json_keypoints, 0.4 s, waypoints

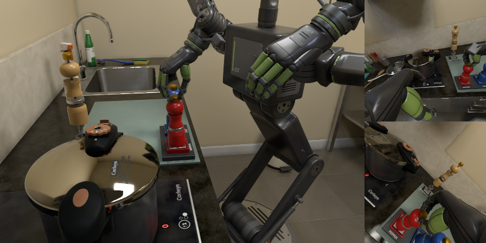R 431 107 201, 1 -3 -100, 98 -18 2, 15, tips 15 32 124, 24 62 125, 6 61 125, -10 43 56, -22 42 51. L 335 370 298, 0 -38 -93, -100 0 0, 70, tips 15 -4 124, 21 -89 125, 4 -89 125, -13 -90 122, -27 -92 108. Base. Camera 747 791 487, -40 -80 -44, -89 45 0
{"right": {"points": [429.7, 110.7, 320.8, 414.1, 110.6, 200.5, 448.5, 104.4, 201.1], "thumb": [15.4, 31.5, 124.3], "index": [23.7, 61.8, 124.8], "middle": [6.3, 61.2, 125.5], "ring": [-10.0, 43.4, 55.5], "little": [-21.9, 41.9, 50.7]}, "left": {"points": [334.2, 415.6, 409.3, 289.5, 370.1, 298.1, 380.0, 370.1, 298.5], "thumb": [15.2, -3.7, 124.4], "index": [20.8, -89.3, 125.2], "middle": [4.0, -89.1, 125.0], "ring": [-12.8, -89.8, 121.8], "little": [-27.4, -91.9, 108.2]}, "base": [0.0, 0.0, 0.000]}

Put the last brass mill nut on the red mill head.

{"right": {"points": [428.6, 113.6, 323.2, 423.3, 117.8, 202.9, 437.9, 102.8, 203.6], "thumb": [17.2, 48.4, 118.4], "index": [22.1, 54.5, 121.9], "middle": [5.5, 50.2, 119.4], "ring": [-10.1, 43.7, 55.3], "little": [-21.4, 41.3, 51.0]}, "left": {"points": [334.8, 415.9, 409.4, 289.6, 370.3, 298.1, 381.1, 370.4, 298.6], "thumb": [15.4, -3.2, 124.4], "index": [20.9, -89.2, 125.2], "middle": [4.0, -88.9, 125.0], "ring": [-12.8, -89.7, 121.8], "little": [-27.4, -92.2, 108.6]}, "base": [0.3, 0.4, 0.000]}
